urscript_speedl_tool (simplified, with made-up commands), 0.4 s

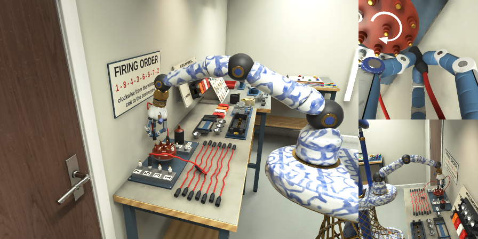R -129 467 997, -22 97 8, -93 -23 30, 11, tips 0 -12 145, 13 8 145, -11 7 145. Base. Camera 623, -1 37 93, 100 3 0

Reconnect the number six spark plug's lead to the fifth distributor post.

speedl(in_tool([-0.006, -0.018, 0.045, -0.05, 0.01, 0.00]), a=5)
rq_move(210)
set_thumb([0.000, 0.000, 0.000])
set_index([0.000, 0.000, 0.000])
set_middle([0.000, 0.000, 0.000])
set_base([0.000, 0.000, 0.000])
